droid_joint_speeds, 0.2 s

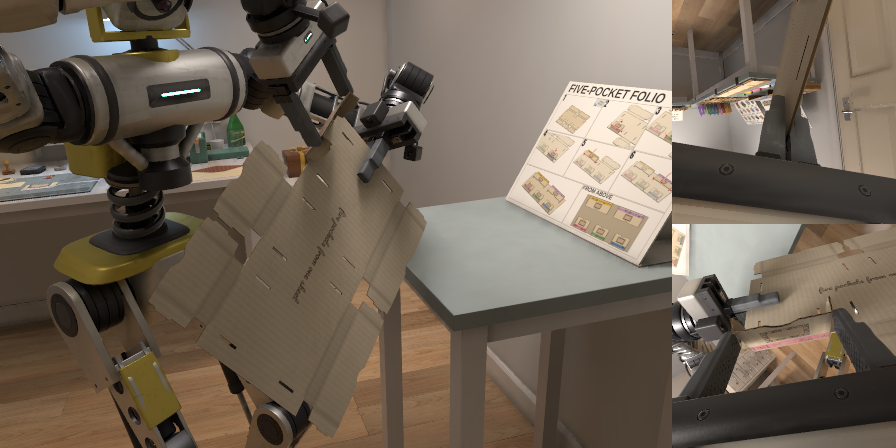R joints 116 34 -92 106 123 -65 69, 390 7 1102, 3 54 -84, 6 -84 -54, 87. L joints 38 54 -30 121 -73 67 122, 379 99 997, 6 -85 -53, 95 -12 30, 1. Torso joints 371. Camera 817 -555 1191, -57 75 -33, 81 59 -6

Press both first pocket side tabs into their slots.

[0.00, 0.00, 0.00, 0.00, 0.00, 0.00, 0.00, 0.24, 0.00, 0.00, 0.00, 0.00, 0.00, 0.00, 0.00, 1.00, 0.000]
